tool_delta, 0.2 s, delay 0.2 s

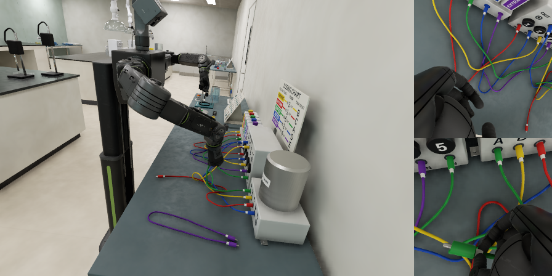R 67 485 841, -28 66 70, 54 71 -45, 0, tips 15 31 91, 16 44 92, 6 38 53, -9 36 47, -18 35 43. L -5 262 1309, -31 32 -90, -44 -88 -16, 11, tips 14 -23 91, 14 -56 92, 6 -37 62, -9 -33 55, -18 -33 50. Base. Camera 628, 4 41 91, 100 -9 0

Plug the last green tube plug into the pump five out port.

R530508497499529529500t500506497i501493496r500500500l501499500 L500500500500500500501t500500500i500500500m500501500r500500500l500500500 B500500500
